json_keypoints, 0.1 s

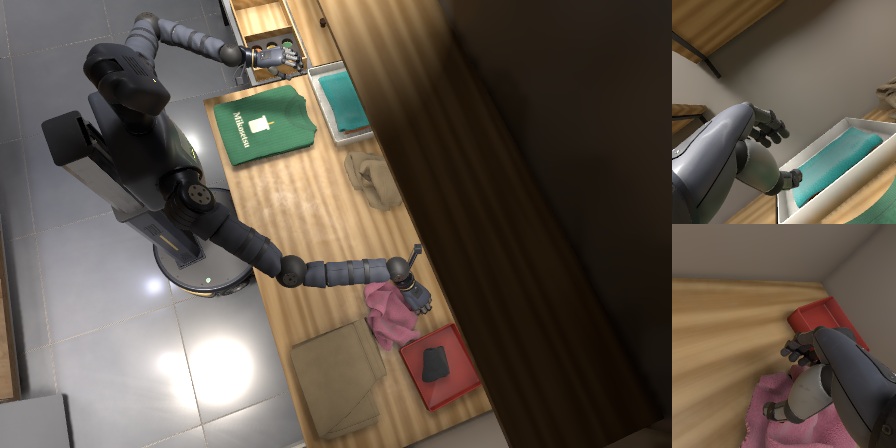R 577 -705 814, 1 -2 -100, 44 -90 2, 67, tips 14 6 124, 21 88 126, 4 88 125, -13 88 122, -27 88 109. L 561 173 952, 63 -32 -71, -64 31 -71, 45, tips 15 -17 125, 21 -77 125, 4 -77 125, -13 -78 122, -28 -80 109. Base. Camera 172 -705 2136, 21 25 -95, 88 -47 7
{"right": {"points": [576.1, -703.0, 933.8, 557.9, -665.9, 813.0, 596.3, -744.2, 814.6], "thumb": [14.5, 5.8, 124.4], "index": [21.0, 88.0, 125.5], "middle": [4.0, 88.0, 125.4], "ring": [-12.8, 88.2, 121.9], "little": [-27.4, 88.1, 109.1]}, "left": {"points": [485.6, 210.6, 1037.2, 540.5, 182.8, 929.2, 582.1, 162.5, 975.3], "thumb": [15.2, -16.6, 124.7], "index": [20.9, -76.9, 125.2], "middle": [4.3, -77.0, 125.3], "ring": [-12.9, -78.2, 121.6], "little": [-27.7, -79.8, 109.3]}, "base": [0.0, 0.0, 0.000]}

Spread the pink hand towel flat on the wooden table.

{"right": {"points": [576.6, -704.0, 917.6, 558.0, -666.7, 796.8, 597.1, -745.4, 798.4], "thumb": [14.5, 5.3, 124.4], "index": [20.9, 88.7, 125.5], "middle": [4.1, 88.0, 125.4], "ring": [-12.7, 88.5, 121.8], "little": [-27.4, 88.8, 109.1]}, "left": {"points": [485.6, 210.6, 1037.2, 540.4, 182.8, 929.0, 582.2, 162.5, 975.4], "thumb": [15.3, -16.3, 124.7], "index": [20.9, -77.1, 125.2], "middle": [4.3, -76.5, 125.3], "ring": [-12.9, -78.1, 121.5], "little": [-27.7, -79.6, 109.4]}}
